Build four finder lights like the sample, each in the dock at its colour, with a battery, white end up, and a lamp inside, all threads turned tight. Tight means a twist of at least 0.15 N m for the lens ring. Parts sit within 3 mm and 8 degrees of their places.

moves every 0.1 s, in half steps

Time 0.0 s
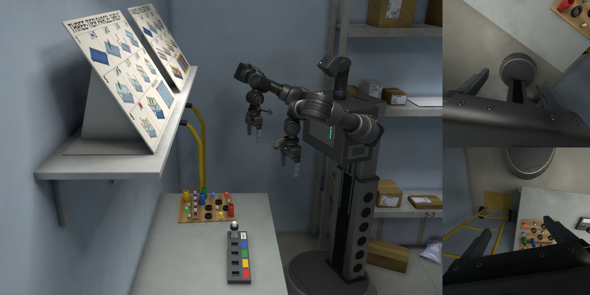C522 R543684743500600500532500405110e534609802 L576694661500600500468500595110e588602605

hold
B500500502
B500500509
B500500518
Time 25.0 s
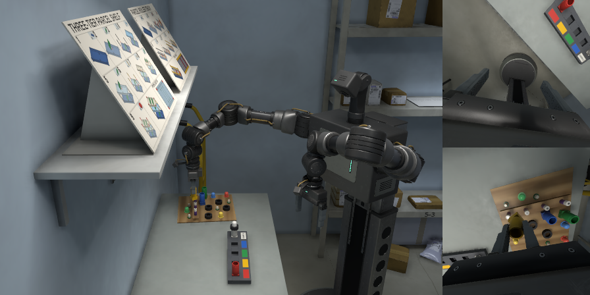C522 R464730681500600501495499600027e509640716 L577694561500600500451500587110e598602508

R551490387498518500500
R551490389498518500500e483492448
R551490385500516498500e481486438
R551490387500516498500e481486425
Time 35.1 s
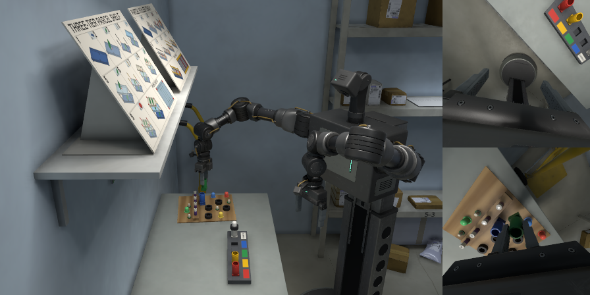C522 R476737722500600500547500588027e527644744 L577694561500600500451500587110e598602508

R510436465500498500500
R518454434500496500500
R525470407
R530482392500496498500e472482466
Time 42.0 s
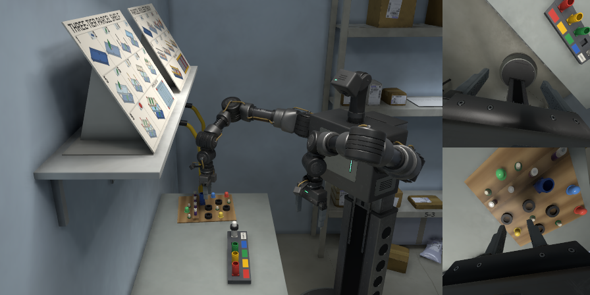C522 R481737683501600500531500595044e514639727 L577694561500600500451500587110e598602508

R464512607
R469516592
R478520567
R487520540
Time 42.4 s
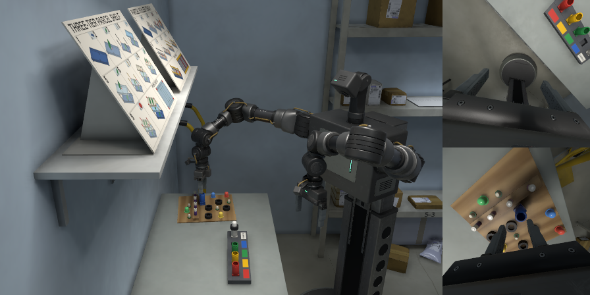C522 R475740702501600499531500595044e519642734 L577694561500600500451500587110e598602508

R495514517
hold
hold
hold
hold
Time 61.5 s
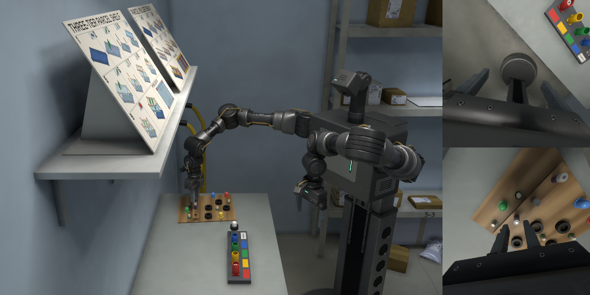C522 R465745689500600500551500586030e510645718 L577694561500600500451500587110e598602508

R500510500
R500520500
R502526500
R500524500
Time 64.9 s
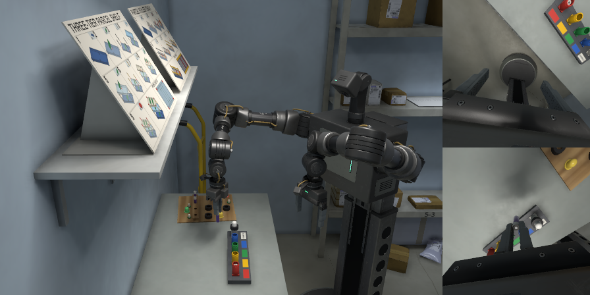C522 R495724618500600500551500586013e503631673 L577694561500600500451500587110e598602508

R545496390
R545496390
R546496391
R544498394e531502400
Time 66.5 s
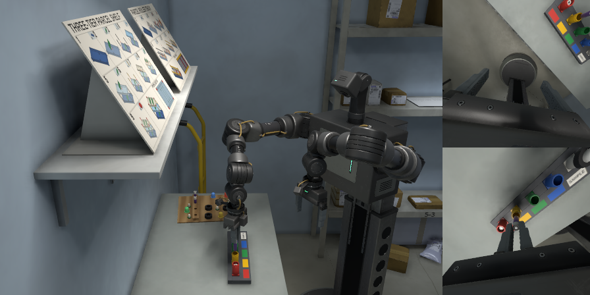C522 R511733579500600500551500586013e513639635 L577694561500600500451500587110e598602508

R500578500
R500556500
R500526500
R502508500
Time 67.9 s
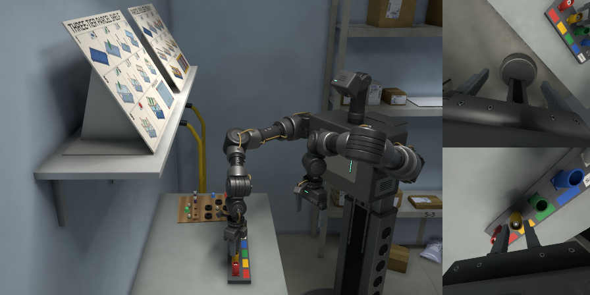C522 R511745579500600500551500586030e514648634 L577694561500600500451500587110e598602508

R497480508
R489466528
R479460557
R468464586
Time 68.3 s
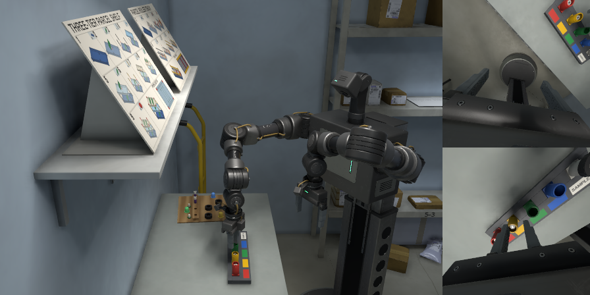C522 R508738587500600500551500586030e511644640 L577694561500600500451500587110e598602508

R460474607e464466599
R459482612e469476604
R459488614e474478607
R459492612e480488610
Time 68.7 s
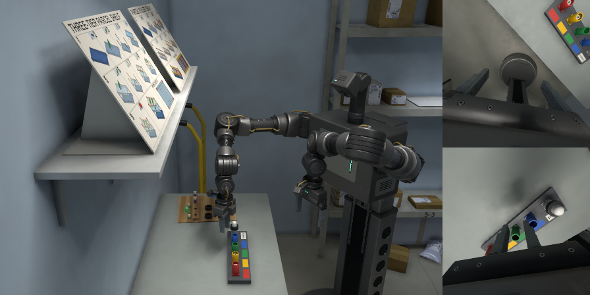C522 R500735609500600500551500586030e504639661 L577694561500600500451500587110e598602508

R459494614e486492609
R458500616e492492610
R459502614
R459506614
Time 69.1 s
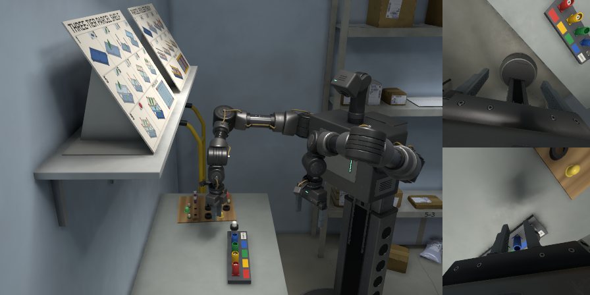C522 R492735629500600500551500586030e502637682 L577694561500600500451500587110e598602508

R457506614
R458510616
R459510614
R458512616e519502583
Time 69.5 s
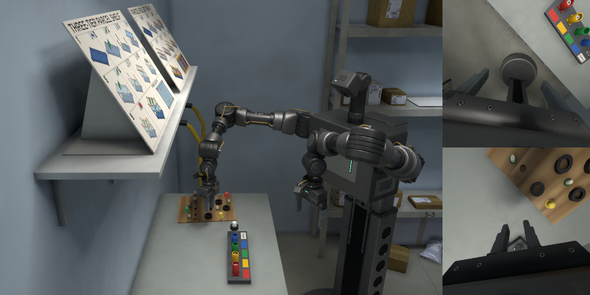C522 R483737654500600500551500586030e504638701 L577694561500600500451500587110e598602508

R457512614e521498573
R459510614
R459510614
R456510616e525520564
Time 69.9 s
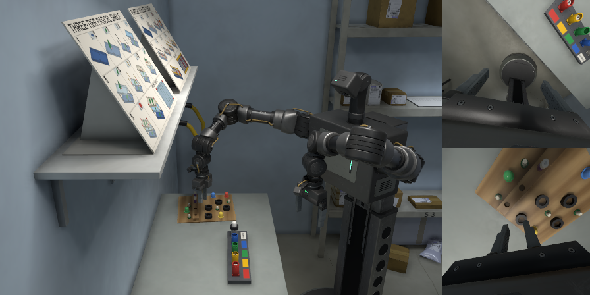C522 R475739677500600500551500586030e509639715 L577694561500600500451500587110e598602508

R457512614e523520553
R460516609
R462518605
R471520582e510524524
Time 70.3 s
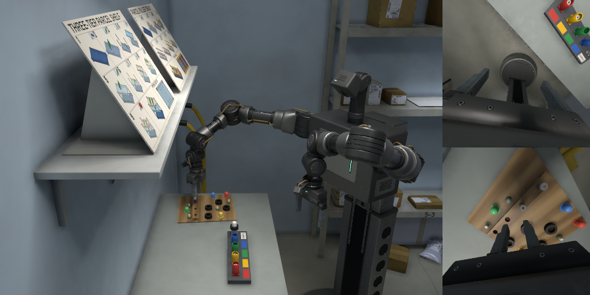C522 R467742696500600500551500586030e513642724 L577694561500600500451500587110e598602508

R480522555e504526513
R491520529
hold
R500502502
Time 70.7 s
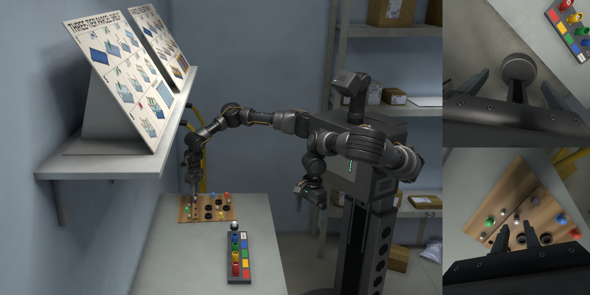C522 R465745704500600500551500586030e514646726 L577694561500600500451500587110e598602508

hold
hold
R500512500
R500522500
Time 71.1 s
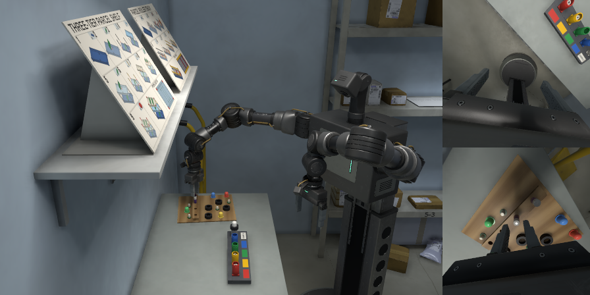C522 R465747704500600500551500586030e514646726 L577694561500600500451500587110e598602508

R502528500
R500524500
R500516500
hold
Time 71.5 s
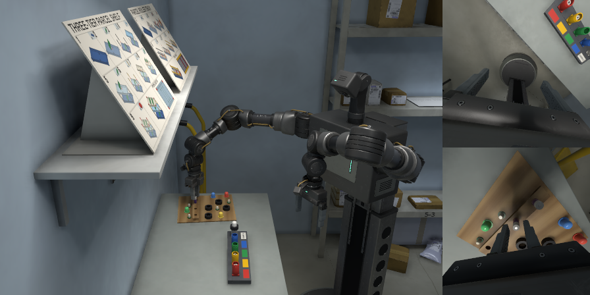C522 R465751704500600500551500586030e513649724 L577694561500600500451500587110e598602508

hold
hold
R502500500500500500480
hold
hold
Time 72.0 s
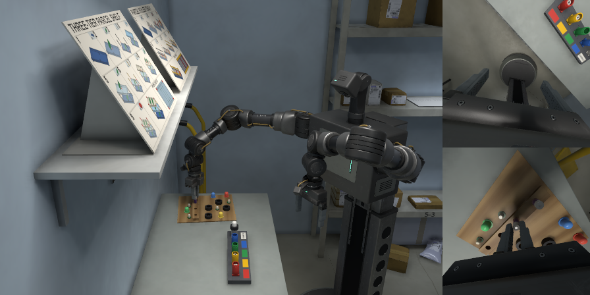C522 R465751704500600500551500586013e513649725 L577694561500600500451500587110e598602508

R500498500
R500492500
R500480500
R500462500500500500497
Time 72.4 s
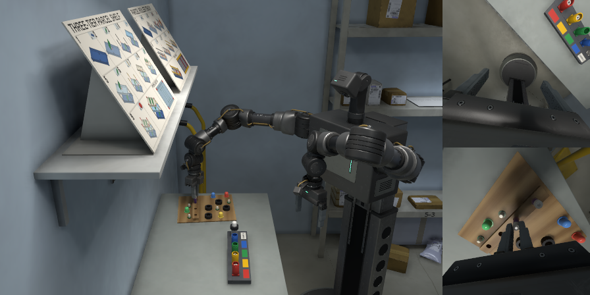C522 R465749704500600500551500586013e513648725 L577694561500600500451500587110e598602508

R500442500500500500497
R503430494500500500497
R506428487500500500506
R514438466
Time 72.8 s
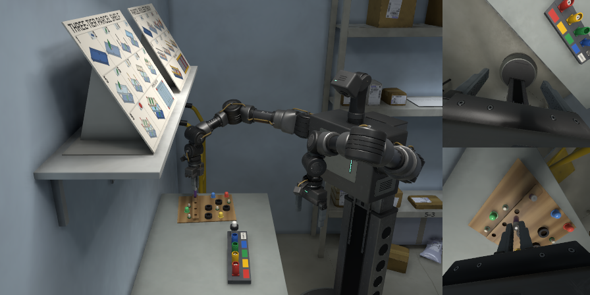C522 R466735702500600500551500586013e515642728 L577694561500600500451500587110e598602508

R526452438
R536466413e491478482
R543476398e485482471
R546484393e481484462
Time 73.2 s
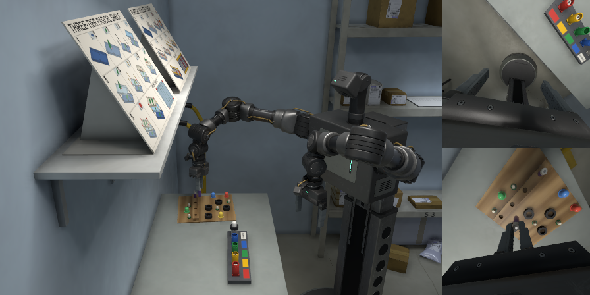C522 R473729685500600500551500586013e514638725 L577694561500600500451500587110e598602508

R546486391
R546488391
R546490391
R546490391e474482430
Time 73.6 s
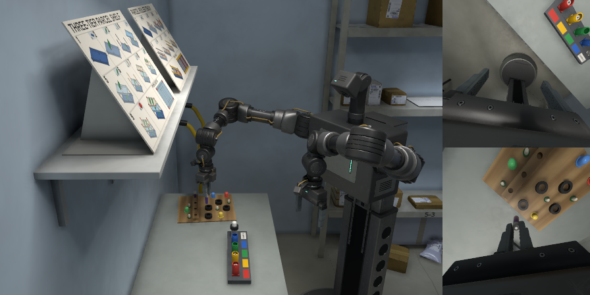C522 R482727664500600500551500586013e509636715 L577694561500600500451500587110e598602508

R546488391e476474422
R546486391e478474419
R546488391
R546490391
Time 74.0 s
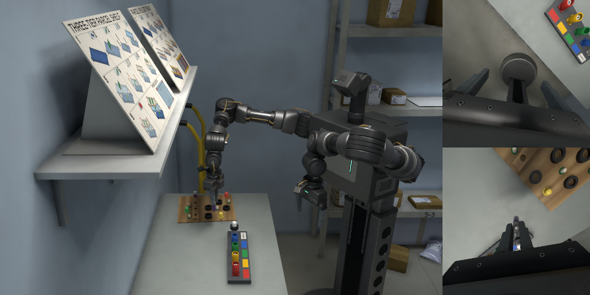C522 R491724642500600500551500586013e505632699 L577694561500600500451500587110e598602508

R548492391
R548494391
R546494391e499484396
R547494389e506474389
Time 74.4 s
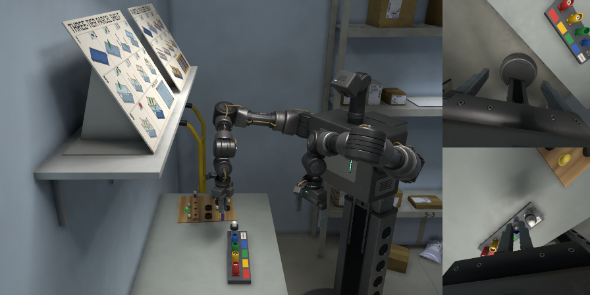C522 R500723620500600500551500586013e503631679 L577694561500600500451500587110e598602508

R546494391e512480390
R546498393e515494395
R542504402
R533510421
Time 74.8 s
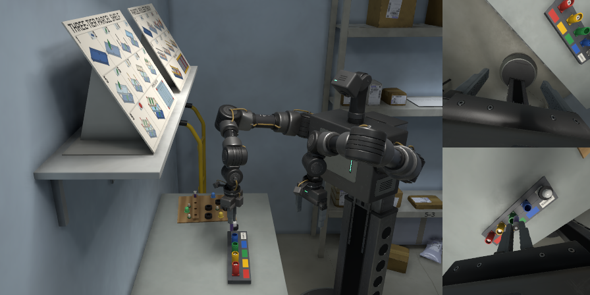C522 R509723600500600500551500586013e506629658 L577694561500600500451500587110e598602508

R522516447
R511516474
hold
hold
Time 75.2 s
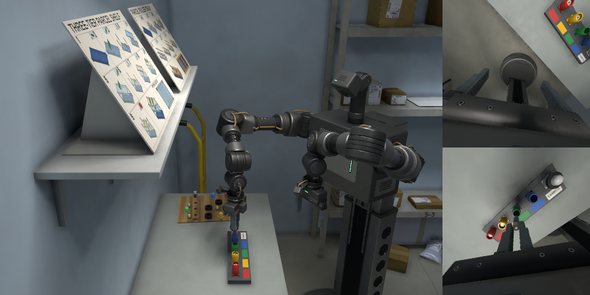C522 R511726595500600500551500586013e507632650 L577694561500600500451500587110e598602508

hold
hold
R502516500
R502538502
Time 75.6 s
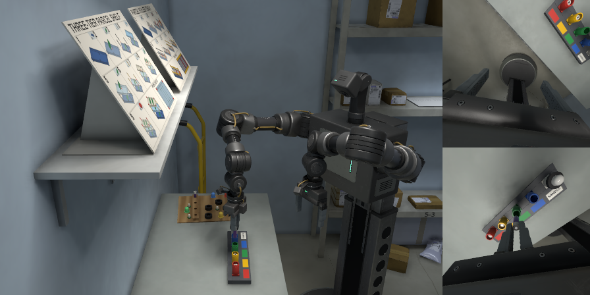C522 R511728595500600500551500586013e507632651 L577694561500600500451500587110e598602508

R502568502
R500584502
R500578500
R500556498
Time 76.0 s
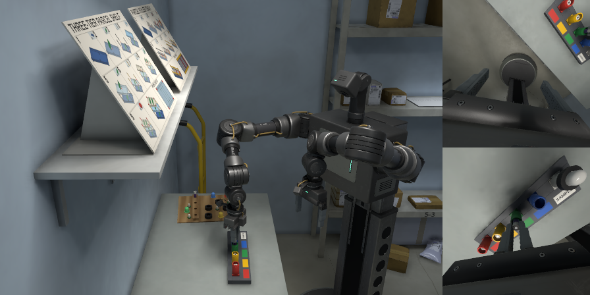C522 R511742595500600500551500586013e507643649 L577694561500600500451500587110e598602508

R502528500
hold
hold
hold
hold
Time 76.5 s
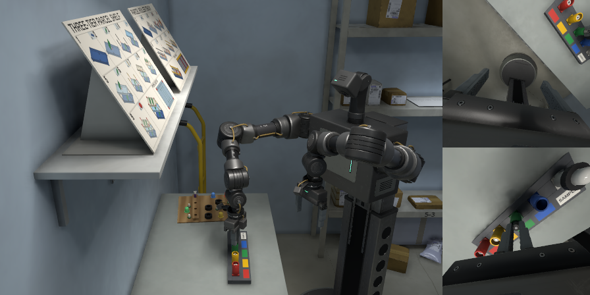C522 R511745595500600500551500586013e507646648 L577694561500600500451500587110e598602508

R500500500500500500517
hold
hold
hold
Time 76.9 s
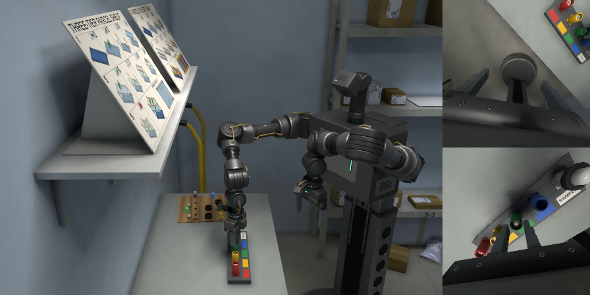C522 R511745595500600500551500586030e507646648 L577694561500600500451500587110e598602508

R500492502
R497478508
R489466526e491466529
R480458555
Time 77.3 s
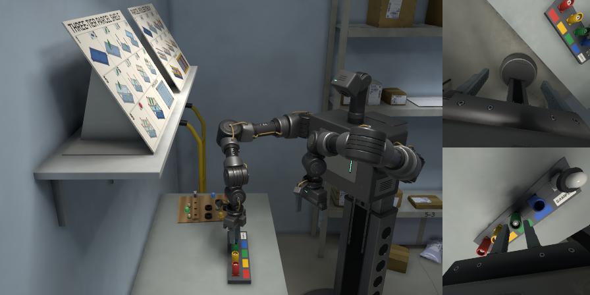C522 R511742596500600500551500586030e506643651 L577694561500600500451500587110e598602508

R468460584
R461468605
R457482612
R457490614
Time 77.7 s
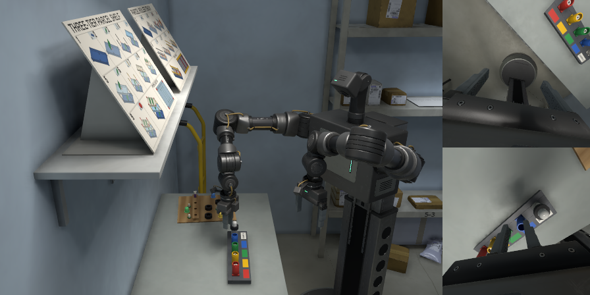C522 R503735616500600500551500586030e503637670 L577694561500600500451500587110e598602508

R457498614e497490607
R457500614e503490604
R457502612e508494599
R458506616e514500602
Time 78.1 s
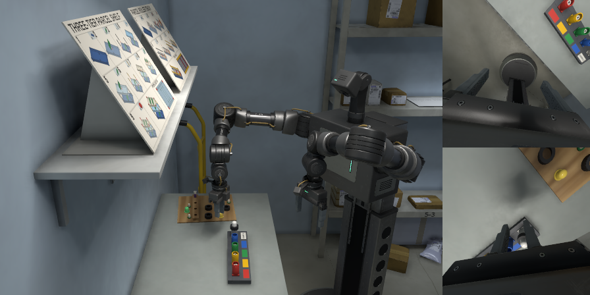C522 R495735638500600500551500586030e503635691 L577694561500600500451500587110e598602508

R456508616e518500599
R456510616
R457508614
R457510612e527520584
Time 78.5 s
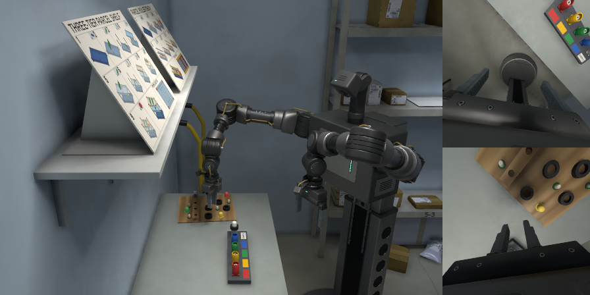C522 R486737661500600500551500586030e507636710 L577694561500600500451500587110e598602508

R457510614e530522581
R457510614
R457510614
R457510612
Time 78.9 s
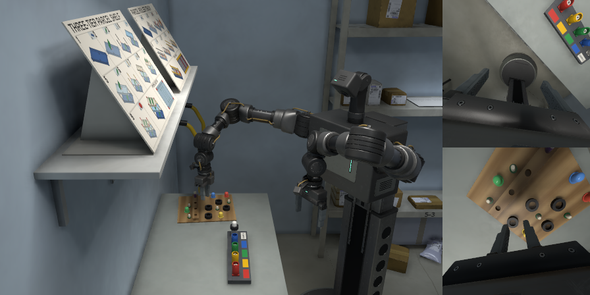C522 R478738681500600500551500586030e513640724 L577694561500600500451500587110e598602508

R457510614
R457510614
R457512610
R461518605
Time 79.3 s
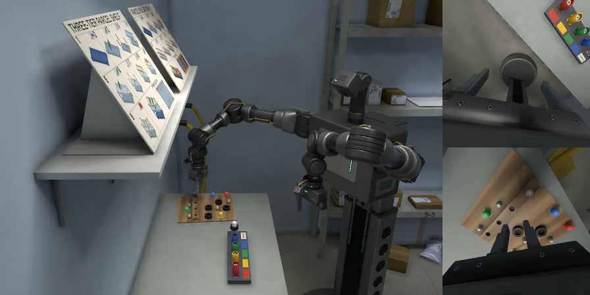C522 R469741706500600500551500586030e517642731 L577694561500600500451500587110e598602508

R468520584e502528509
R478522555
R489520528
R496510509
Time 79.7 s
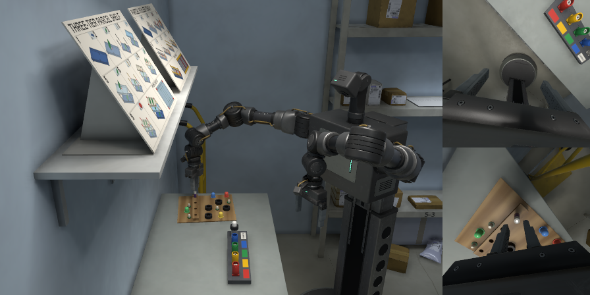C522 R464745718500600500551500586030e517647731 L577694561500600500451500587110e598602508

R500502502
hold
hold
R500510500
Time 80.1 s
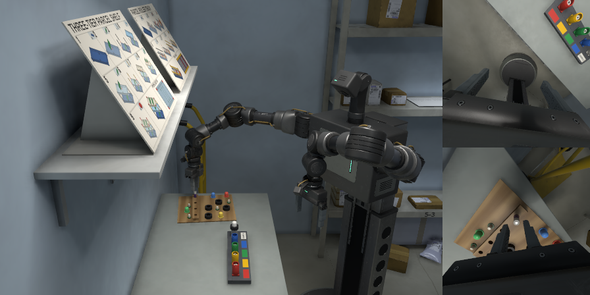C522 R464745719500600500551500586030e517647731 L577694561500600500451500587110e598602508

R500520500
R502526500
R500524500
R500516500
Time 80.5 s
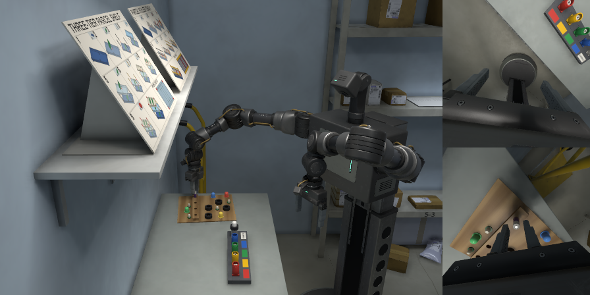C522 R464750719500600500551500586030e516649730 L577694561500600500451500587110e598602508

hold
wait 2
R500498500500500500480
hold
R500500500
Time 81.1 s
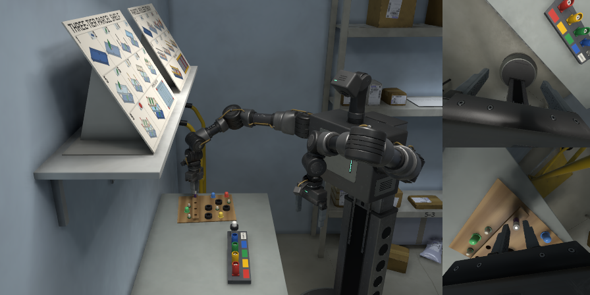C522 R464751719500600500551500586020e516650730 L577694561500600500451500587110e598602508

hold
hold
hold
R500494500500500500497
R500482500500500500497
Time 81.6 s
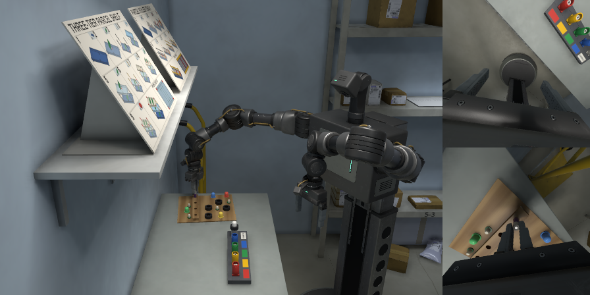C522 R464750719500600500551500586013e516650730 L577694561500600500451500587110e598602508

R503464494500500500497
R509452483500500500506
R517448460
R530452434
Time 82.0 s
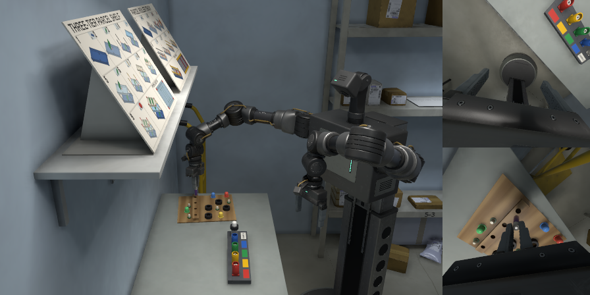C522 R466741714500600500551500586013e518645733 L577694561500600500451500587110e598602508

R541460410
R545468398
R546474395
R548476391e483486472
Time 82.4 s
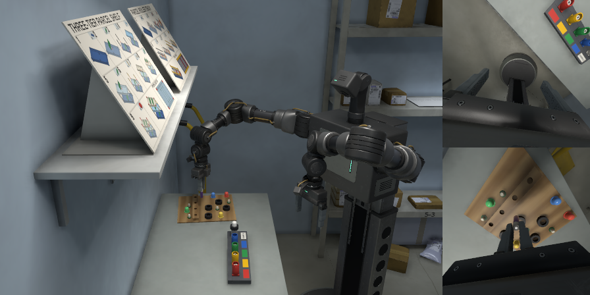C522 R475735694499600500551500586013e517643732 L577694561500600500451500587110e598602508

R548478391e477482461
R548478393
R546476395
R548478395e472482442
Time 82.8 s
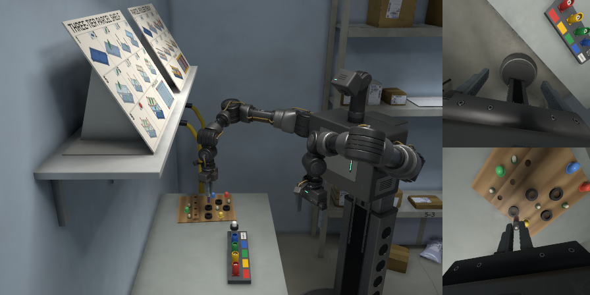C522 R484730673500600500551500586013e513640724 L577694561500600500451500587110e598602508

R548478393e470470429
R546478395e471472424
R548476393e473478416
R548476393e476476410
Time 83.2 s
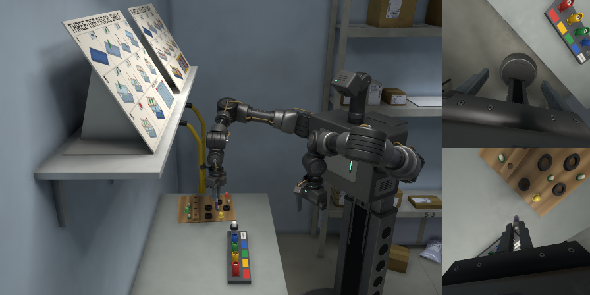C522 R493726652500600500551500586013e507635709 L577694561500600500451500587110e598602508

R546480393e480468401
R546486393e484474399
R548490393e488484398
R548492393
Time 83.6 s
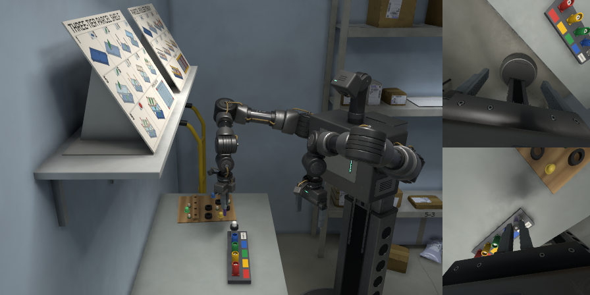C522 R502724634500600500551500586013e503630689 L577694561500600500451500587110e598602508

R545496396
R544502402
R535510419
R524516447
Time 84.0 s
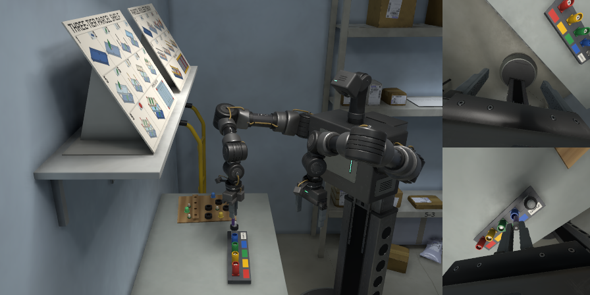C522 R511724613500600500551500586013e503631670 L577694561500600500451500587110e598602508

R511514474
R506508491
hold
hold
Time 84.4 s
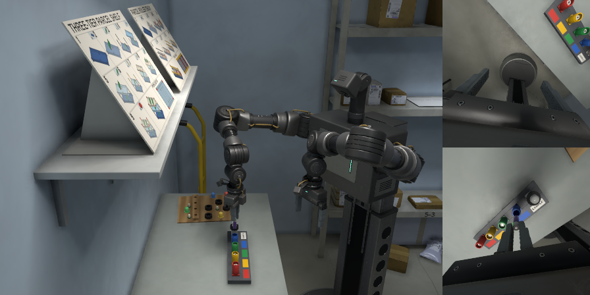C522 R512726611500600500551500586013e504632666 L577694561500600500451500587110e598602508

hold
R500518502
R500540502
R502568502e498544487
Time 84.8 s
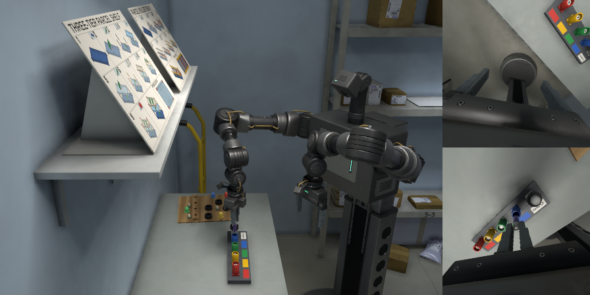C522 R512729611500600500551500586013e503635666 L577694561500600500451500587110e598602508

R500584500e499550484
R500576500e498548489
R500554500
R500528502
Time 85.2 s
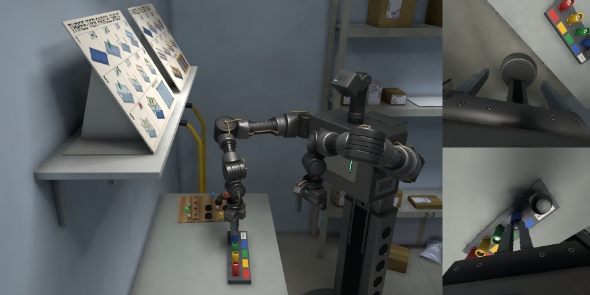C522 R512744611500600500551500586013e503644663 L577695561500600500451500587110e598602508

R502510500
hold
hold
hold
R500498500500500500515
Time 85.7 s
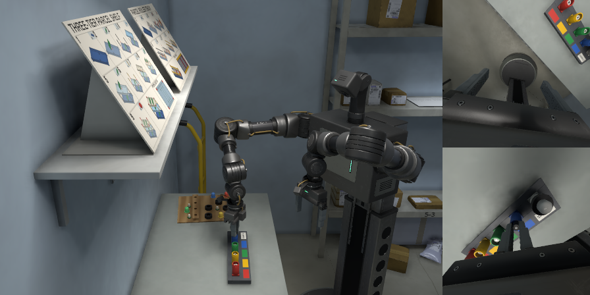C522 R512745611500600500551500586013e503645663 L577694561500600500451500587110e598602508

hold
hold
hold
R500492500
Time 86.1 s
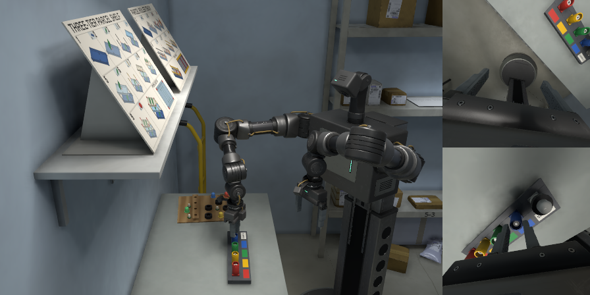C522 R512745611500600500551500586028e503645663 L577694561500600500451500587110e598602508

R500478500
R498460502500498500500
R495446507
R481446525500492500500
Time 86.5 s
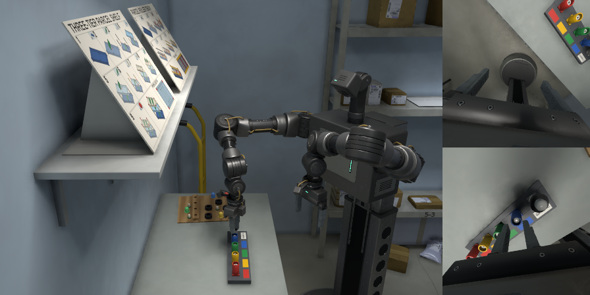C522 R511738612500600500550500586028e503640665 L577694561500600500451500587110e598602508

R461462548500488500500
R441482568500482500500
R426500584500478500500e498486579
R423510590500476500500
